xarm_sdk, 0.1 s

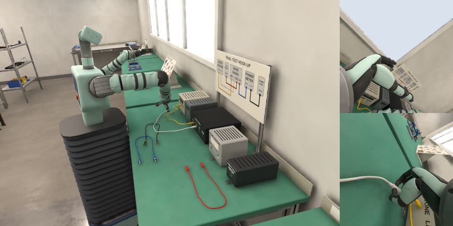R 520 9 869, 23 -6 -97, 27 96 0, 1, tips 14 29 90, 15 47 92, 5 37 53. L 466 197 1311, -2 -98 18, -100 2 3, 81, tips 13 10 103, 18 -89 104, 3 -89 105. Base. Camera -135 -1375 1553, 40 82 -42, 88 -46 -7
right.set_servo_cartesian([519.5, 9.0, 869.3, 179.9, 13.9, 164.3])
right.set_gripper_position(8)
right.move_thumb(14.3, 29.0, 90.2)
right.move_index(15.3, 47.3, 92.4)
right.move_middle(5.2, 37.4, 52.9)
left.set_servo_cartesian([466.4, 197.2, 1311.4, 9.6, -79.6, 79.3])
left.set_gripper_position(850)
left.move_thumb(12.7, 10.3, 103.3)
left.move_index(17.8, -89.0, 104.3)
left.move_middle(3.4, -89.5, 105.3)
base.move(0.0, 0.0, 0.0)

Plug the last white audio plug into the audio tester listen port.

right.set_servo_cartesian([513.9, 16.7, 853.6, 180.1, 13.8, 164.8])
right.set_gripper_position(0)
right.move_thumb(15.3, 35.0, 87.3)
right.move_index(16.3, 40.3, 88.4)
right.move_middle(5.2, 37.4, 52.8)
left.set_servo_cartesian([467.4, 195.2, 1311.4, 9.4, -79.8, 79.5])
base.move(-0.1, 0.0, 0.0)
